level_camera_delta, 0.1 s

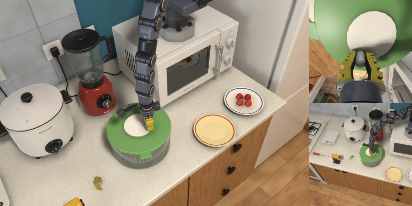R -71 832 683, 0 100 0, -26 0 97, 16. Camera 992, -4 73 68, 100 6 0

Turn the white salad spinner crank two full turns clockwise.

R497504482500555500490
